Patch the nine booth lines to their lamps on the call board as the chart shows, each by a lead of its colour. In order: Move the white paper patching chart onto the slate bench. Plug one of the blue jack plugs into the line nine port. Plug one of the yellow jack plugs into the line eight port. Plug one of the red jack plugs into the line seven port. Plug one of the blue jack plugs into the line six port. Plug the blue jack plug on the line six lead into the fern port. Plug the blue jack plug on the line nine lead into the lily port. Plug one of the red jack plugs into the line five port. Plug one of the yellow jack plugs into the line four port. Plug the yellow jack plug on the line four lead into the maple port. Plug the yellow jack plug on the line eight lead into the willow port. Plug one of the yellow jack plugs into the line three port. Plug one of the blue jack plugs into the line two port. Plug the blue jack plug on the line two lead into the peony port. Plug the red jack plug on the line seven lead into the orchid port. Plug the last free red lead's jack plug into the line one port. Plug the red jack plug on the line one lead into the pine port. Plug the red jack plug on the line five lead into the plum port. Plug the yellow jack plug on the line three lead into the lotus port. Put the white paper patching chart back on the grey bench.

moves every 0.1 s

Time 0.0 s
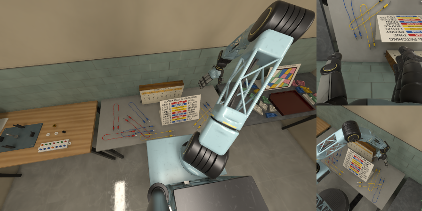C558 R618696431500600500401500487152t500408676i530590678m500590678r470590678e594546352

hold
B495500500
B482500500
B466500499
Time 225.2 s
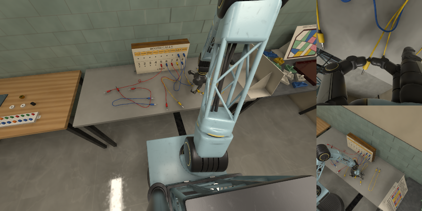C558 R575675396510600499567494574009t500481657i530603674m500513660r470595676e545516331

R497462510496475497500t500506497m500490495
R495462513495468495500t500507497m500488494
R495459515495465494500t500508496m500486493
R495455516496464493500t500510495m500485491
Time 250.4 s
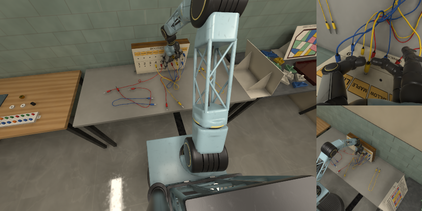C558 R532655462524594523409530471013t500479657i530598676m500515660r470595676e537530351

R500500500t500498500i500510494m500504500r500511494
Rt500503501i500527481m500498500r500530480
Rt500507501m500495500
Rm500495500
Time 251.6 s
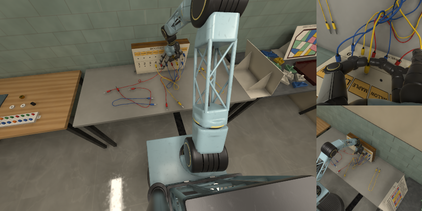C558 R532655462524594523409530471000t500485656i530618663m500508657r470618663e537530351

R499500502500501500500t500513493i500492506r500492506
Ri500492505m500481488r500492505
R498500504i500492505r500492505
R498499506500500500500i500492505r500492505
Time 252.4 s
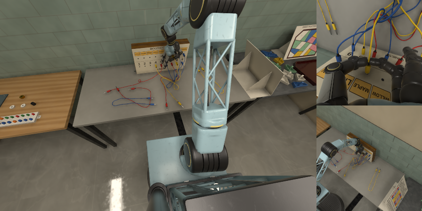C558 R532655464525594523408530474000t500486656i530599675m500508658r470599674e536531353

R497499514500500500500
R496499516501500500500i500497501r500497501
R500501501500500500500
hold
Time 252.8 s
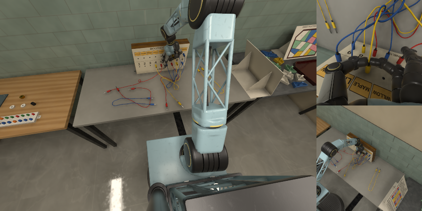C558 R532655465525594525408531476000t500486655i530595676m500508658r470594676e536531352

hold
hold
R500500499
Rt500512494i500501500r500501500
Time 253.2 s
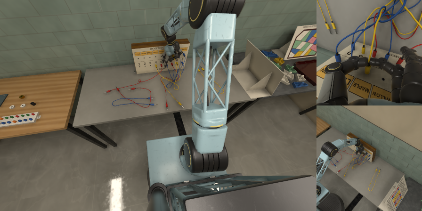C558 R532656465525594523408531475000t500487655i530594676m500508658r470594676e536531352

Rt500507497i500508496m500487493r500508496
R500500498499499500500t500498501i500520489m500501499r500519489
R500499499499498500500t500492503i500522487m500511502r500522486
R499499500499497500500t500492503i500521486m500512502r500519487
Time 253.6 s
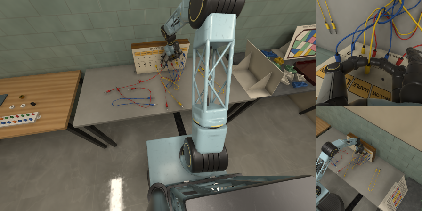C558 R532655465525594523408530474003t500484656i530611668m500510658r470609668e537531352

R499498501499497500500t500492502i500514489m500512502r500513491
R499498501499498499500t500496501m500505501r500508494
Rm500501500r500505496
R499499500500499500500
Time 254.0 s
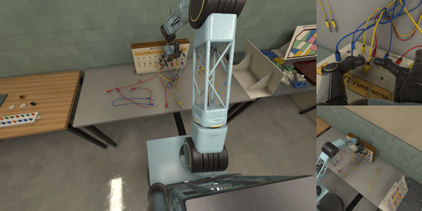C558 R531655465525594523409531471020t500478658i530624657m500521660r470623659e537531353

Rr500502498
Rt500501500
Rt500503500m500498500
Rt500506500m500495500
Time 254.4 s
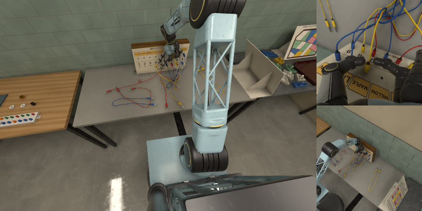C558 R531655465524594523410530470018t500478658i530625657m500520660r470624657e537531352

Rm500495500
Rm500495500
Rt500499500m500495500
Rt500498499m500495500
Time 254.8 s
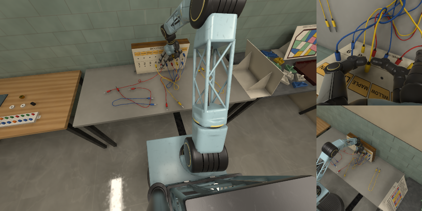C558 R531655465524594523410530470009t500482659i530625657m500514660r470625657e537531352

Rm500495500
Rm500495500
Rt500503499m500497498r500500501
Rt500508497i500494505m500491495r500495505
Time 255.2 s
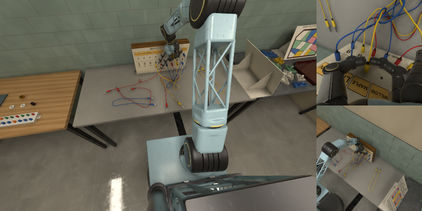C558 R531655465524594523410530470006t500480658i530625657m500510661r470625657e537531352

R500500501t500509496i500493506m500490493r500493506
Ri500493506m500490494r500491508
Rt500509496i500492506m500488493r500491507
R499499501t500510496i500492506m500486492r500492506
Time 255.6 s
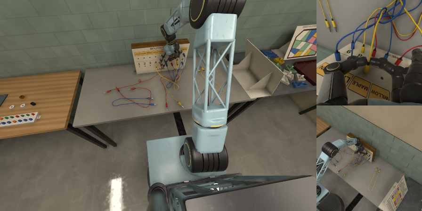C558 R531655465524594523409530470003t500483657i530617663m500509659r470617664e537531353

R499499502t500511495i500492506m500483490r500492506
R499499504500500500500t500512493i500492505m500481488r500492505
R498499506t500513492i500492505m500479486
R498499508500500500500t500514492i500492505m500478486r500497502
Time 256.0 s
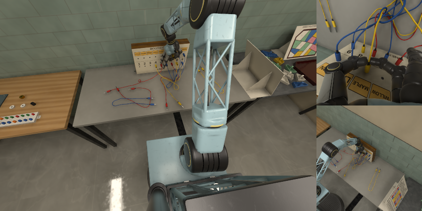C558 R532655466524594523409530471001t500485657i530607670m500509659r470606671e537531353

R497499510i500492505r500496502
R497499511500500500500i500493504r500495503
R497499511501500500500r500497502
R496498512501500500500r500497501
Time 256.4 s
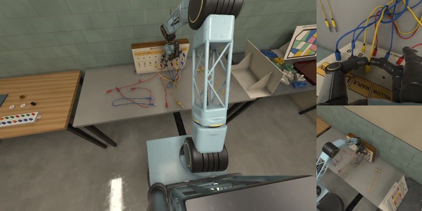C558 R532655467525594523409531472000t500485656i530599675m500509659r470603673e536533355

R496498514
R496498516500501500500t500512494i500498500r500499500
R499501501500500500500r500497501
R499501501i500498501r500495502
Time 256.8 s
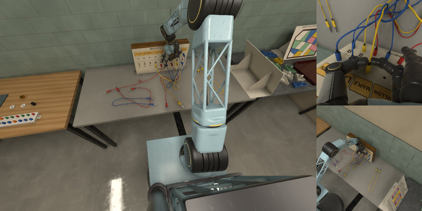C558 R532655467525594524409531474000t500486655i530596675m500509659r470600674e536532354

Ri500498501
hold
Rt500510496m500479486r500498501
hold
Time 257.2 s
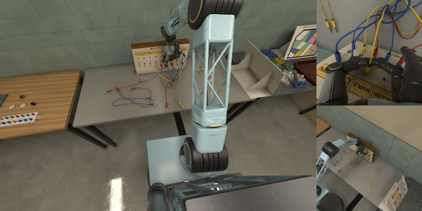C558 R532656467525594524409531473000t500489654i530595676m500505659r470595676e536532354

Rt500511496
Rt500506497i500505497m500486489r500505498
R498498502t500496500i500517491m500502496r500517491
Rt500487503i500524485m500516500r500522487
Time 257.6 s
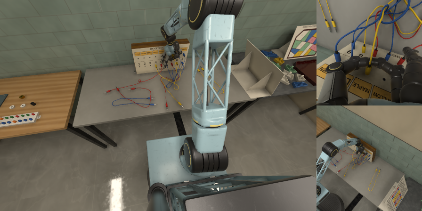C558 R532656466525594524409531473000t500488655i530604672m500506659r470604672e536532354

Rt500484504i500520487m500520501r500519488
Rt500483505i500515488m500520502r500515489
Rt500486503i500509493m500510501r500510492
R501496496499501500500t500489502i500506495m500502500
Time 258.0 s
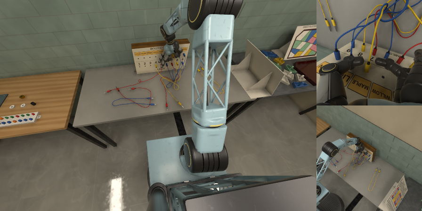C558 R532655467525594524409531473030t500473659i530623658m500526660r470623659e536532354

R501489489499502501500
R500481475499506501500t500497500m500498500
R501477461499511502500t500504499
R501479447499517502500t500506499
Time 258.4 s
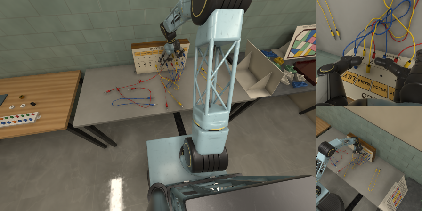C558 R532648455526595520406529483031t500469659i530625657m500524660r470624658e536526346

R504483439499523503500
R506489435498529504500
R507494435498533505500
R507500438498535505500t500501500
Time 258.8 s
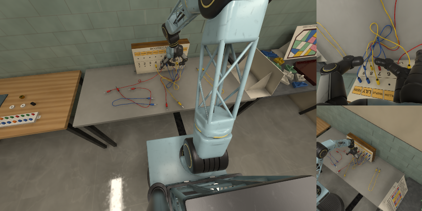C558 R534644428526596509405523523027t500473658i530625657m500524660r470624658e535515329

R507504442499537505500
R507507447500538505500
R506510452500538505500
R505513457501537505500
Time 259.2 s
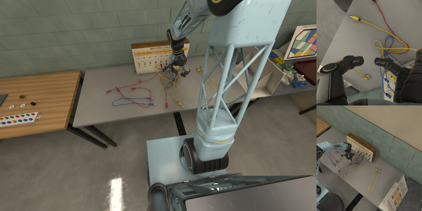C558 R536647407520598498429516569026t500474658i530625657m500524660r470624658e535510319

R504516462502537505500
R505518465502537504500
R504521468503537504500
R504524472504536503500
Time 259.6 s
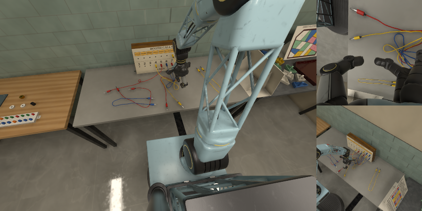C558 R538656393512599495474508596026t500474658i530625657m500524660r470624658e536508313

R504525475504536502500
R503527478504536501500
R502530480505536501500
R502532482505536500500
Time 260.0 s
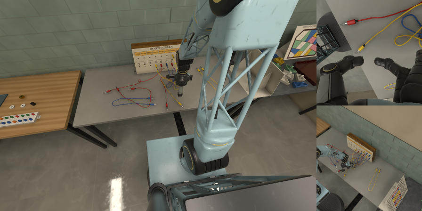C558 R539668384508600496526502597026t500474658i530625657m500524660r470624658e534508314

R503533484505535500500
R502532488505531499500
R502529491504526498500
R501523494503519499500
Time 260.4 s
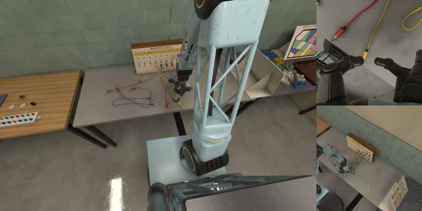C558 R540681379508600499564496577026t500474658i530625657m500524660r470624658e529511321

R500517498502513499500
R501509499501507499500
R499504500
R500501500
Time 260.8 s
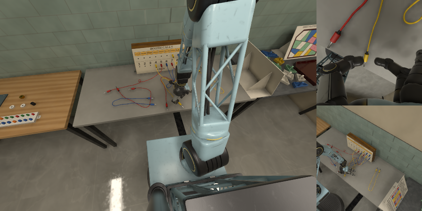C558 R540684379509600499571494571026t500474658i530625657m500524660r470624658e526514325

hold
hold
hold
R500504498
R500508497
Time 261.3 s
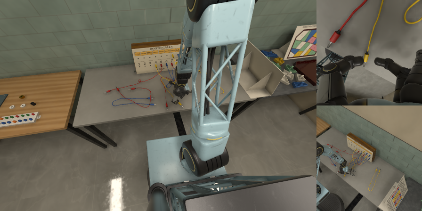C558 R540686378509600499570494571026t500474658i530625657m500524660r470624658e526514326

R501512496
R501514497
R501516497
R500514499
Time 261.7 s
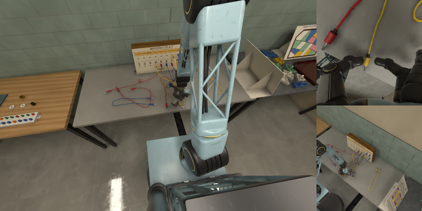C558 R540691377509600499570495571026t500474658i530625657m500524660r470624658e525517331

R500510499
R500506499
R500504500
R500503500
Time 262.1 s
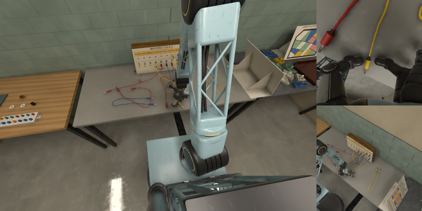C558 R540694377509600499570495571026t500474658i530625657m500524660r470624658e525519334

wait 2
R500502500t500501500m500499500
R500503501t500504500m500495500
hold
Rm500495500
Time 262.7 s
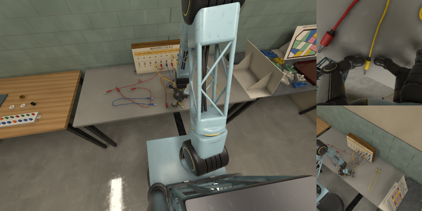C558 R540694377508600499570495571020t500477657i530625657m500520660r470624658e525519334

Rt500503501m500495500
Rm500495500
Rt500502501m500495500
Rt500503501m500495500
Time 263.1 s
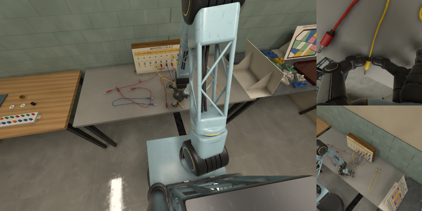C558 R540694377508600499570495571013t500479657i530625657m500515660r470624658e525519334

Rt500499501m500499500
R500501500t500503499i500497503m500493496r500499501
R500499500t500507496i500494505m500486491r500495504
R500496500t500511494i500493506m500481488r500491507
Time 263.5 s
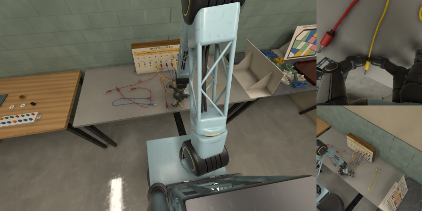C558 R540694377509600499570495571009t500480657i530623659m500512659r470623659e525519334

R500493500i500492506m500483490r500491507
R500490500t500513494i500492506m500483491r500492506
R500486500i500492506m500483491r500492505
R500483500i500492505r500492505
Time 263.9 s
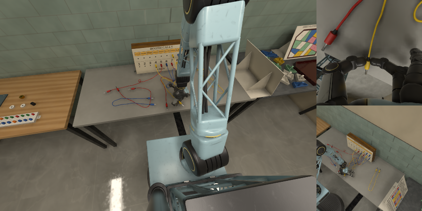C558 R540690377509600499570494571007t500481657i530613666m500512659r470612667e526516330

R500482500t500513493i500492505m500482490r500492505
R500484500i500492505r500492505
R500490500i500492505r500492505
Ri500492505r500492504
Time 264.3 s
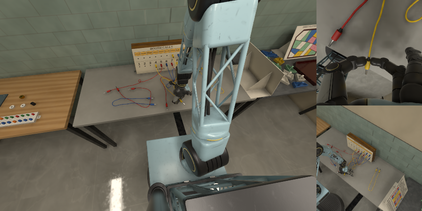C558 R540684377509600499570494571007t500481657i530604672m500512659r470603673e526513324

Ri500492504
hold
Rr500496501
R500496500i500497501
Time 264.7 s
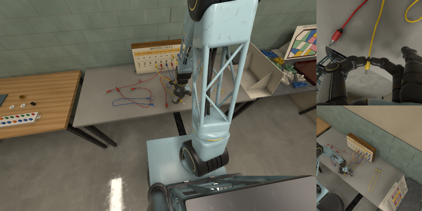C558 R540684377509600499570494571007t500481657i530596676m500512659r470596675e526513324

R500487501500499500500
R500478502500495501500
R499473506500489501500
R498473510499481500500
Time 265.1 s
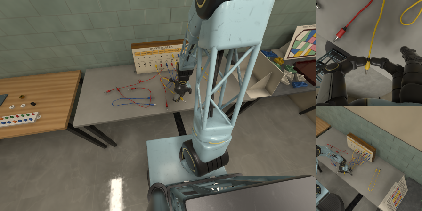C558 R539676378508600500565495576007t500481657i530594676m500512659r470594676e529509317

R496476515498473500500
R495477518498468500500
R495474522498465500500
R495470523499464500500
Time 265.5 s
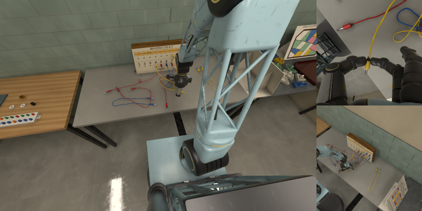C558 R538666386508600501526497596007t500481657i530594676m500512659r470594676e533507312

R495468523499464500500
R494468523498464500500
R494469522498464500500
R495470520499465499500
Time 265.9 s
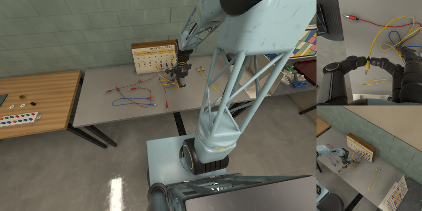C558 R535652395507600503474499597007t500481657i530594676m500512659r470594676e537505308

R496470518499468499500
R495468519499472500500
R494466522500478500500
R493469529500483499500
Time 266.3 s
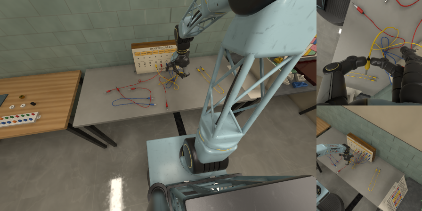C558 R533639403506600505437500578007t500481657i530594676m500512659r470594676e539504305

R489480538499487499500
R488495545498486499500
R488507544497481498500
R489514539497475496500t500513492m500482491
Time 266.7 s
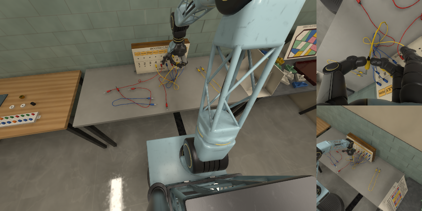C558 R529634420507600504421504561007t500481657i530594676m500512659r470594676e537509317

R489520536496470493500
R489524536496467491500
R488525536497466489500
R489523534498467489500
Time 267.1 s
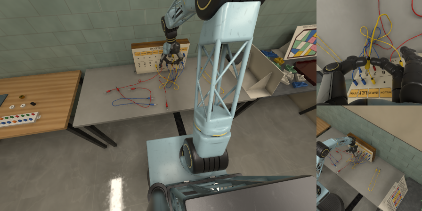C558 R525643435518598503403517519007t500482657i530594676m500512660r470594676e534518335

R490520530499469490500
R492517527501473492500
R493515526502479494500
R494512524502486496500
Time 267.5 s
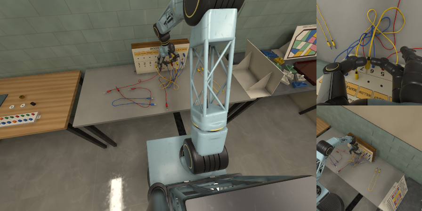C558 R521651448527596511406529481007t500482657i530594676m500512660r470594676e530526345

R496509520501493498500
R498505514501497499500
R500502507
hold
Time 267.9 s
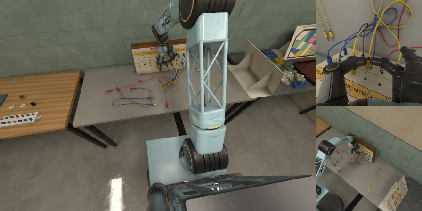C558 R520654454528595513408531475007t500482657i530594676m500512660r470594676e529529350

hold
hold
hold
Rt500511494m500480488
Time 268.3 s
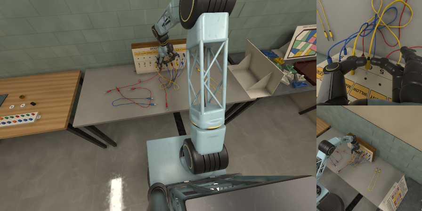C558 R520654454528595513408531475007t500482657i530594676m500512660r470594676e529529349

R499499501
R499498502
R499499503500501500500
R499499503
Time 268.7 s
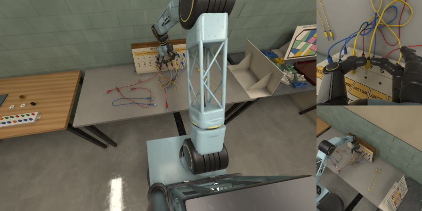C558 R520653455529595513408531476007t500482657i530594676m500512660r470594676e529530350

R499499504
R499499504
R499500505
R499500505
